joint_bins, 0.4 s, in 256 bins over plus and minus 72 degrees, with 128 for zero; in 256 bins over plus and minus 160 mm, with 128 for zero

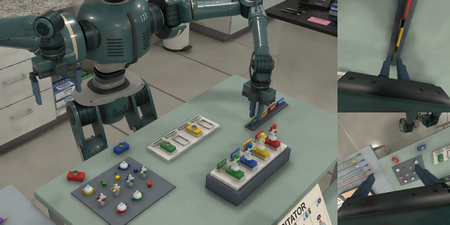R joints -5 109 31 118 -61 102 -143, 320 -358 289, 0 0 -100, 0 100 0, 110. L joints 107 54 -125 97 -82 68 -41, 473 315 44, 0 0 -100, 98 20 0, 18. Torso joints 420. Base. Camera 1382 -754 946, -67 50 -55, 59 81 1

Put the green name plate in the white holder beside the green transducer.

128 128 128 128 128 128 128 255 122 129 133 127 125 128 129 20 129 128 128 128
